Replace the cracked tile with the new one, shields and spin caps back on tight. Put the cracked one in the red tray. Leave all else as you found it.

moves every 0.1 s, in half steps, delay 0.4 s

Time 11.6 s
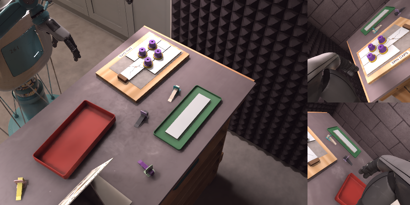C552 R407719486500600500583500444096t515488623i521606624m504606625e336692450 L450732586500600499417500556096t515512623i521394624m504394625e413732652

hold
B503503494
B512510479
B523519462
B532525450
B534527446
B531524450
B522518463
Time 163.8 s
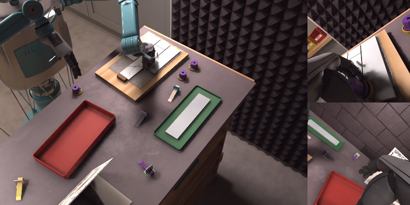C552 R412719466500600500569500427096t515488623i521606624m504606625e335692446 L482771518501600502466502406043t515482624i524424625m506424625e457705561

Li500506500
hold
Li499507499
Lt500498500i499503499
Lt501492499i499505499m500503500
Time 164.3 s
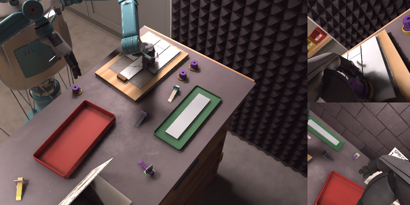C552 R412719466500600500569500427096t515488623i521606624m504606625e335692446 L482771518501600502466502406043t515483624i524427626m506423625e457705561

Lt501487498i499506499m500505499
L499500498t501487498i499508499m500505499
L499482498t501488498i499509498m500505499
L497460497501506502500
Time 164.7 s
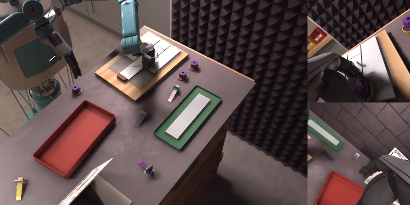C552 R412719466500600500569500427096t515488623i521606624m504606625e335692446 L482771518501600502466502406043t515483624i524428625m506423625e457705561

L488446493501518502500t501492499i499507499m500503500
L470448484500538500500t500492499i499506499m500503500
L443468469500566500500t500496500i499506499m500503500e490462514
L417482454500590500500t500495499m500504499e486460510
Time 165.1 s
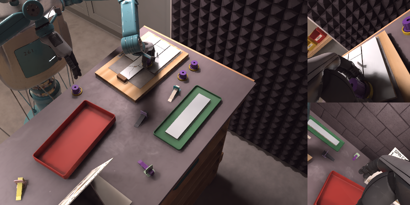C552 R412719466500600500569500427096t515488623i521606624m504606625e335692446 L482768518501600502466502406038t515480624i524429626m506425625e457705561

L429494459499570502500
L469500480501530502500t500495499i499511498m500506499
hold
Lt499504503i501500502m500501502
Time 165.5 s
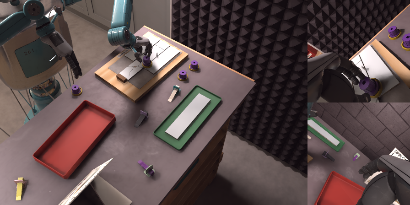C552 R413719466500600500569500427096t515488623i521606624m504606625e335692447 L474760515502600502435503424030t516469623i525424627m506425626e455698564

Lt499504503i501500502m500502502
Lt499502502i500502501m500503501
Lt500496500i500505500m500505500
Lt500495500i500506500m500506500
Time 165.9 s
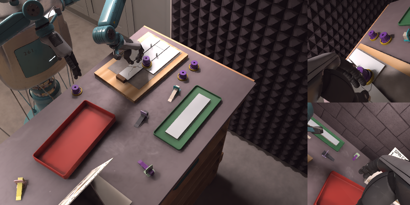C552 R412719466500600500569500427096t515488623i521606624m504606625e335692446 L468760510501600501419502441012t516465622i523441624m506433624e454695564

Lt500495500i500505500m500505500
Lt500496500i500506500m500506500
Lt500495500m500506500
L505498503t500503500i500493500m500499500
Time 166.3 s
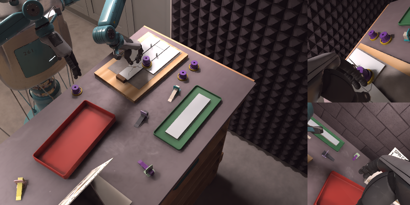C552 R412719466500600500569500427096t515488623i521606624m504606625e335692446 L467759510501600501419502441011t515466624i524443626m506437626e454695564

L521488513t500510500i500486500m500491499
L536480521500504500500t500516500i500482500m500485500
L536486522500520500500t500518500i499484499m500483500
L529496518500540500500t500515500i500485499m500486500
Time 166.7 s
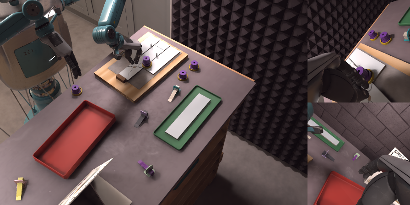C552 R412719466500600500569500427096t515488623i521606624m504606625e335692446 L467759510501600501419502441000t515461624i524449626m506444626e454695564

L519500513500566500500
L511500507500588500500e512504588
L506498505498598501500e510512601
L506500505499598502500
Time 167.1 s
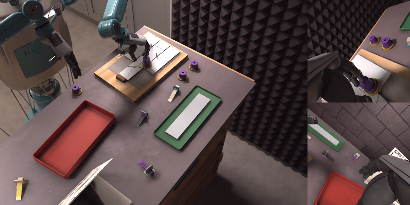C552 R412719466500600500569500427096t515488623i521606624m504606625e335692446 L474757514501600501413502450035t515479625i524430625m506427625e456694570

L506500505501598502500
L506500505500598500500e500542590
L505500503498598501500
L505500503499596502500
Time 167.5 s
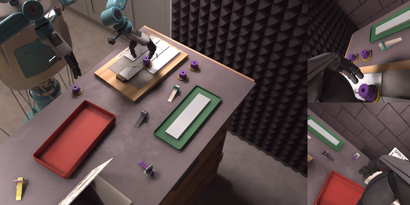C552 R412719466500600500569500427096t515488623i521606624m504606625e335692446 L476757516501600500401501512049t515485625i524422625m506421625e459696588

L507500504501592502500
L507502504501588502500
L507500502501588502500
L507500502501588502500e514530479
